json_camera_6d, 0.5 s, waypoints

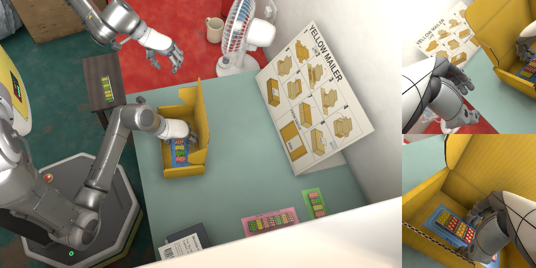R -78 20 1140, -3 46 89, 99 -11 9, 48, tips 13 19 134, 25 80 135, 7 87 135, -11 82 131. L -119 -227 1128, 10 48 87, -98 -12 18, 40, tips 14 -23 134, 25 -79 135, 7 -79 135, -11 -79 131. Base. Camera 1823, 4 -46 -89
{"right": {"position": [-0.078, 0.020, 1.140], "rotation": [-0.141, -0.883, 0.449, 0.989, -0.110, 0.095], "gripper": 0.048, "thumb": [0.013, 0.019, 0.134], "index": [0.025, 0.080, 0.135], "middle": [0.007, 0.087, 0.135], "ring": [-0.011, 0.082, 0.131]}, "left": {"position": [-0.119, -0.227, 1.128], "rotation": [-0.193, 0.868, -0.458, -0.976, -0.122, 0.181], "gripper": 0.040, "thumb": [0.014, -0.023, 0.134], "index": [0.025, -0.079, 0.135], "middle": [0.007, -0.079, 0.135], "ring": [-0.011, -0.079, 0.131]}, "base": [0.000, 0.000, 0.000]}

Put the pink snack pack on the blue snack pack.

{"right": {"position": [-0.104, 0.003, 1.066], "rotation": [-0.140, -0.880, 0.455, 0.984, -0.176, -0.036], "gripper": 0.046, "thumb": [0.013, 0.019, 0.134], "index": [0.024, 0.082, 0.135], "middle": [0.007, 0.082, 0.135], "ring": [-0.011, 0.082, 0.131]}, "left": {"position": [-0.119, -0.227, 1.128], "rotation": [-0.193, 0.868, -0.458, -0.976, -0.122, 0.181], "gripper": 0.040, "thumb": [0.014, -0.022, 0.134], "index": [0.025, -0.079, 0.135], "middle": [0.007, -0.080, 0.135], "ring": [-0.011, -0.080, 0.131]}, "base": [0.000, 0.000, 0.000]}
